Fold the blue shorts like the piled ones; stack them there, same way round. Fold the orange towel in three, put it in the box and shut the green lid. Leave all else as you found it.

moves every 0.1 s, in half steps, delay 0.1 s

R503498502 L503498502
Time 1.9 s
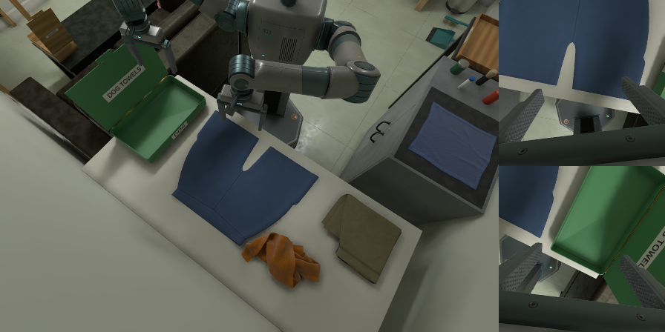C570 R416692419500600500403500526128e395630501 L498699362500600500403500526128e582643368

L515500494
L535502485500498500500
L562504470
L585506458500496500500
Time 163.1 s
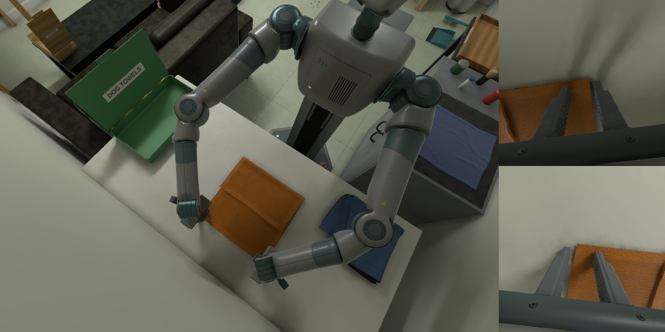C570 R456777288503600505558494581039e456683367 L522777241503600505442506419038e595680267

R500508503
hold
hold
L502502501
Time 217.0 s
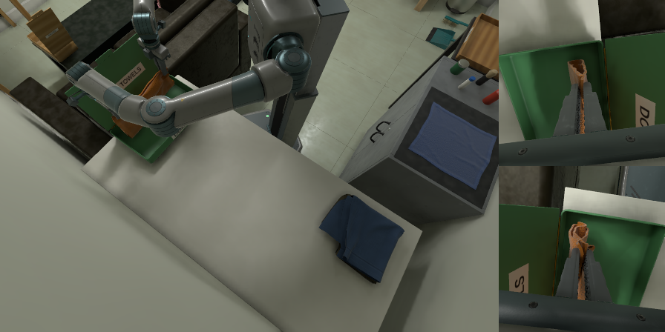C570 R404737451495600504582506443009e405662533 L361737390495600504418494557007e439662347

R499528502513500518500 L499528502513500518500
R501530498514500521500 L500530500515500520500
R505532497514500521500 L505530497515500520500
R511530493514500521500 L511530493514500521500
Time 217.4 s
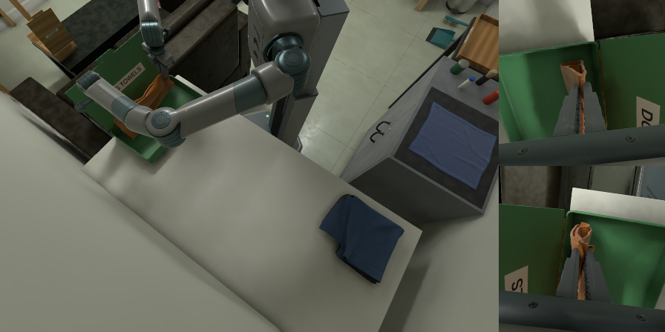C570 R403742451485598511580518443009e403663528 L361742391485598511420481556007e443666340

R519526489512500517500 L520526488512500517500
R527522483510500513500 L528522484510500513500
R536518477508500512500 L535516479508500512500
R538516474507500511500 L540516476507500511500
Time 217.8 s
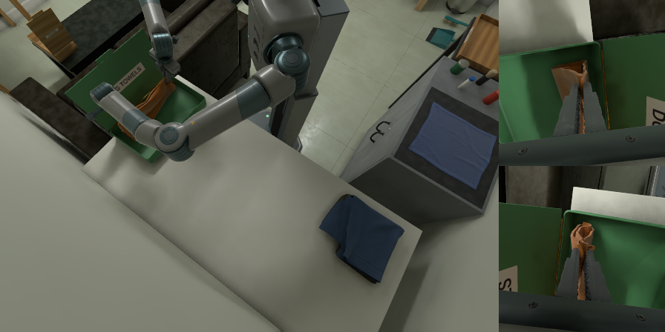C570 R406747449476596517578529445009e402667520 L364746389476596517422471555007e449671330

R540518476507500511500 L540518473507500508500
R537522476e498516442 L538522474505500507500
R536526477505500507500e500522446 L536526477503500505500
R533528478e501522450 L535528479503500505500
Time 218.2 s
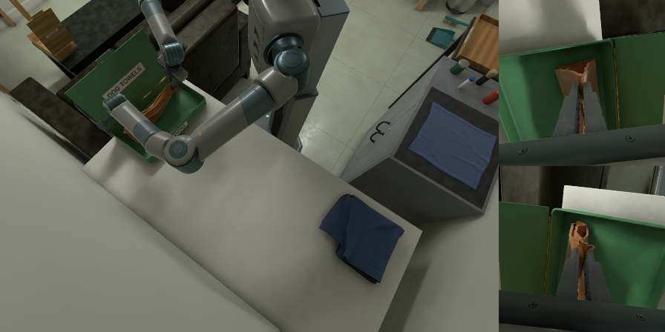C570 R412750445472594520577535446009e401670510 L370750384471594520423465554007e456674321

R532530479503500505500e503530454 L532530479
R531532481 L531532481503500502500
R531534484 L531534481
R528536484 L528534484
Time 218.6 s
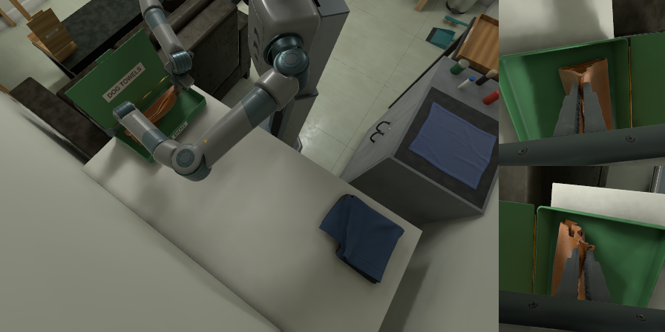C570 R417755441470593522576537447009e402674502 L375755381470593521424463553007e461677316

R525534484 L525534484
R523534487 L523534487
R516528490 L517528491
R513522493 L513520493
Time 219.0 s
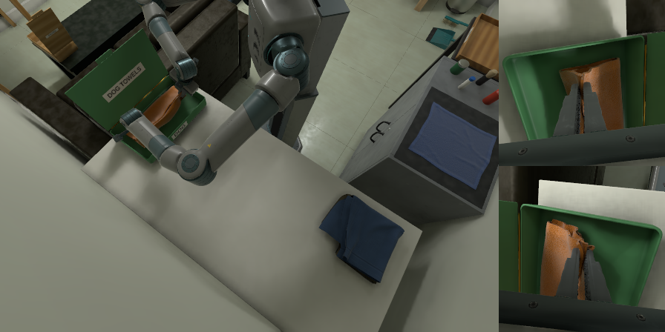C570 R421761438470593522576537447009e403680497 L379761378470593522424463553007e465681313

L510512497
R506504499 L506504499
hold
hold
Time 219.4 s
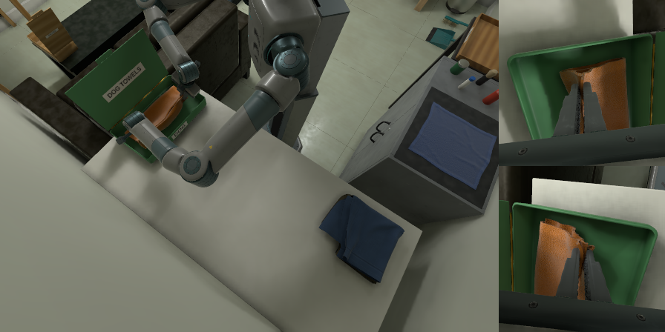C570 R422764438470593522576537447009e404682496 L380764377470593522424463553007e466682312

hold
hold
R500498503
R499498504
hold
L502498501500500503500
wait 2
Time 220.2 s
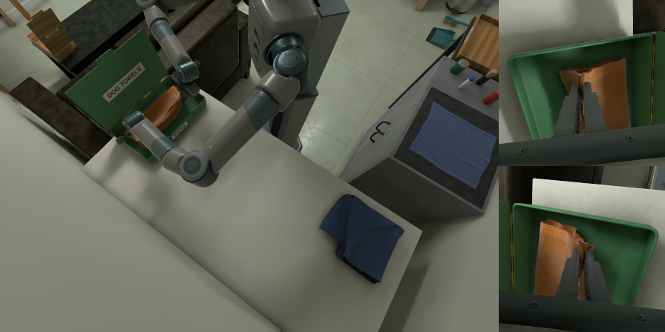C570 R422764438470593522576537447009e403682496 L380764377470593522424463553007e466682312

hold
hold
R508512496498500499500 L508512496498500496500
R516526492497500495500 L516524492495500493500
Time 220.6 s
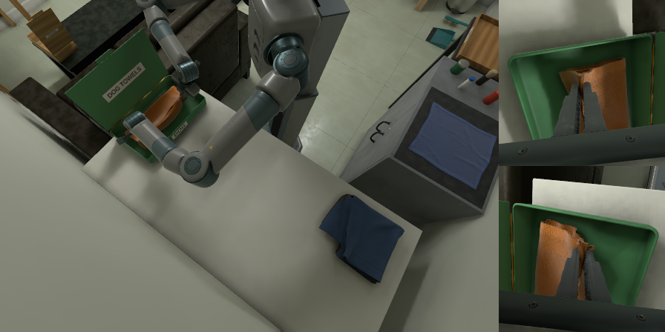C570 R422764438470593521576537446009e403682496 L380764377469593522424462553007e467682312

R519534489493500492500 L519534489495500491500
R517534491492500491500 L517532491492500491500
R513528493492498488500 L515528494492500488500
R512524494492498488500 L512522494492500488500
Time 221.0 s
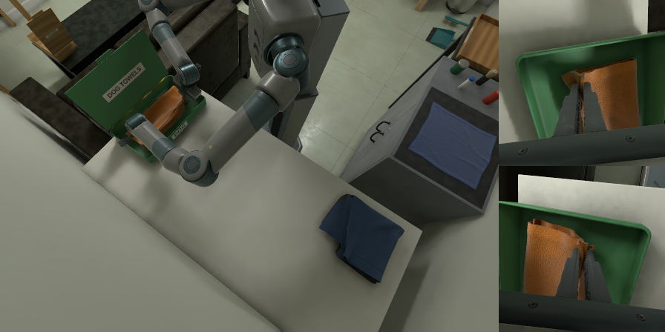C570 R425769436474595518577532445009e404686497 L382769375474595518422468554007e466684313

R508516496492500491500 L510514497
R506508499 L506506499495500496500
R503502500497500498500
L502500501498500499500
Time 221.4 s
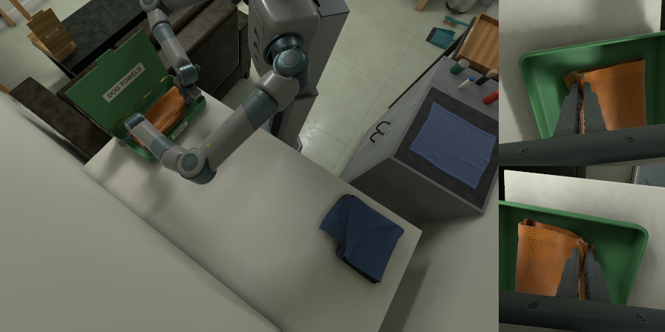C570 R426772435478596515579526444009e405688500 L383772375478596515421473555007e464684315

R502498501
hold
L502498501
hold
R504498501500500497537 L503498500498500499539
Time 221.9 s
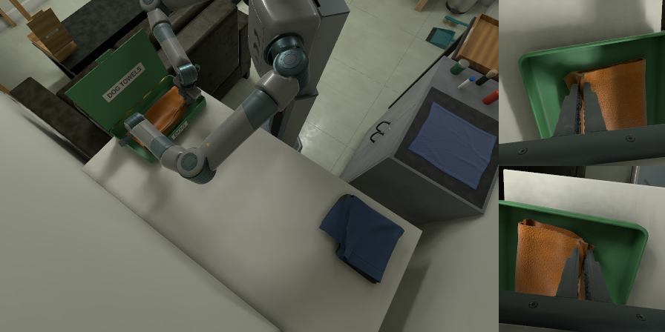C570 R426772435478597515579526445009e405688500 L383772375479596515421474555007e464684315

R506498499497500495500 L504496498497500495500
R508496496493500492500 L508496496493500492500
R512494494493500489500 L512492494493500489500
R517492491495500491500 L518492494493500492500
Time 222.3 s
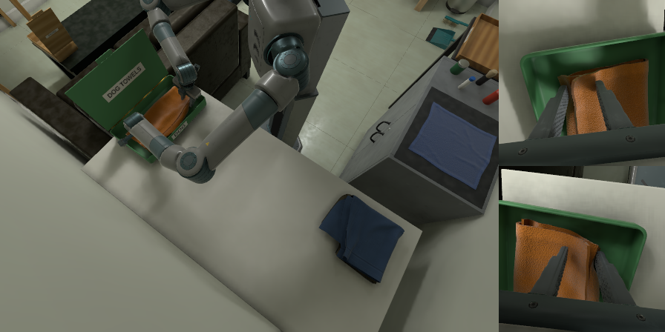C570 R426772435481597513580524444046e405688501 L384772374481597514420476556046e463683316

R519492489495500493500 L517490491495500493500
R516492492497500495500 L516492492497500495500
R511494496
L506496499
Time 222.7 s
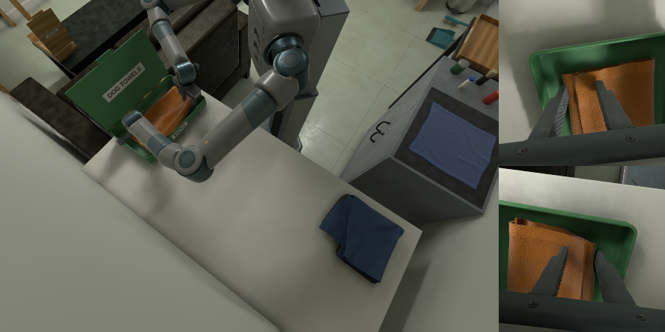C570 R429771433485598511581518444046e405688502 L386771373485598511419481556046e462682316

hold
hold
hold
R502476501498500499500 L502476501498500499500
R502450501497500498500e490466510 L502450501497500498500
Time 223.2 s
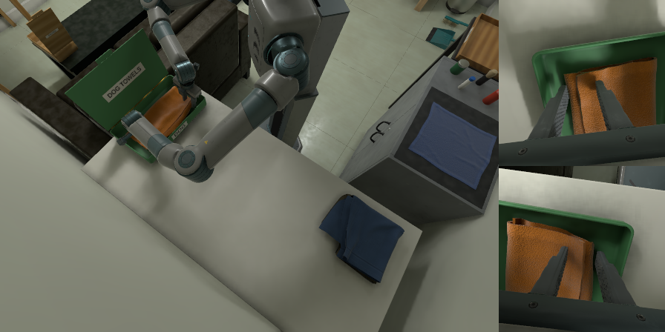C570 R429770433486598510581517444046e405688502 L387770372486598510419482556046e462681316

R500420503495500496500e486448514 L502420501495500493500
R501402506495500493500e484436523 L497400500495500493500
R500392513495500491500 L490390500493500492500
R498388522495500491500 L483386499493500492500
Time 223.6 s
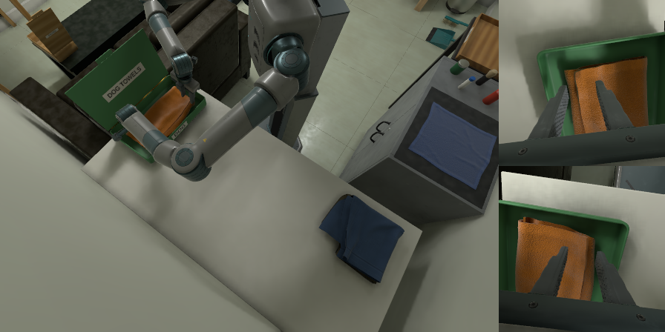C570 R429760433488599508581514443046e403681505 L386760372488599508419486557046e461675316

R496394530495500493500 L474394497496500492500
R497404533497500495500 L470402496496500492500
R498422532497500495500 L471420495497500495500
R499442527 L477438497
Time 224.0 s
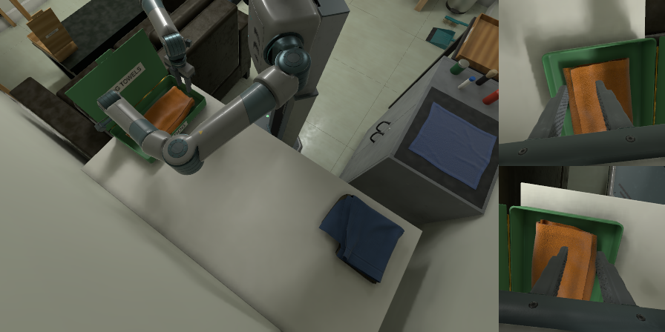C570 R428743437492600505582509443046e401670512 L383743372492600506418491557046e457665318

R501464518 L487464497
L494482501498500499500
hold
L500498500
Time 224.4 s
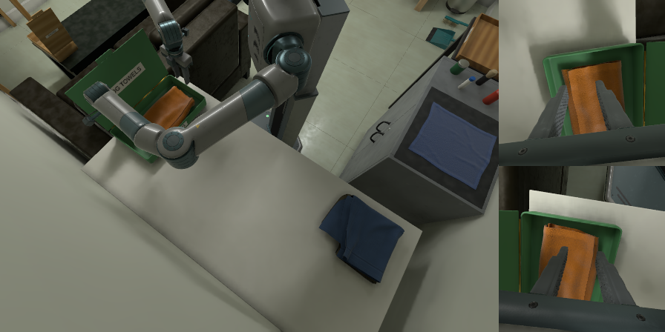C570 R428735441494600504582507443046e401665517 L379735371494600504418493557046e454661321

hold
hold
R490480500497500500491 L520496488499504502500
R477458497492500501500 L538492474499508502500
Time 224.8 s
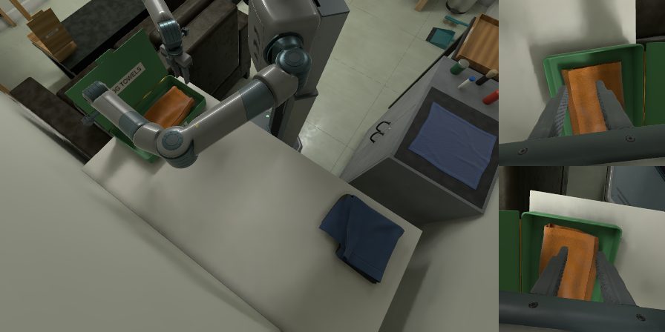C570 R428735441494600504582507443046e401665517 L379735371494600504418493557046e454661321

R458434495485500503500 L563490456499514502500
R447418493481500505500e507452552 L578488444499516502500e561488433
R437412493479500507500 L587490439499518502500
R431410494479502507500 L591490437499520502500
